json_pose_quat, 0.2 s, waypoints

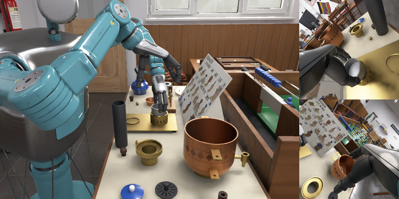R 520 -60 302, 8 4 -100, 88 47 9, 96, tips 15 -12 123, 21 106 124, 4 106 125. L 462 209 91, -1 -3 -100, -55 83 -2, 61, tips 16 -9 124, 24 -85 126, 6 -86 125. Base. Camera 674 -706 529, -25 88 -40, 96 26 -1
{"right": {"position": [0.520, -0.060, 0.302], "rotation": [0.025, 0.513, 0.857, 0.038], "gripper": 0.096, "thumb": [0.015, -0.012, 0.123], "index": [0.021, 0.106, 0.124], "middle": [0.004, 0.106, 0.125]}, "left": {"position": [0.462, 0.209, 0.091], "rotation": [0.006, 0.287, -0.958, 0.013], "gripper": 0.061, "thumb": [0.016, -0.009, 0.124], "index": [0.024, -0.085, 0.126], "middle": [0.006, -0.086, 0.125]}, "base": [0.000, 0.000, 0.000]}

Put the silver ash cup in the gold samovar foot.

{"left": {"position": [0.462, 0.209, 0.085], "gripper": 0.046, "thumb": [0.016, -0.020, 0.123], "index": [0.023, -0.080, 0.125], "middle": [0.006, -0.080, 0.125]}}
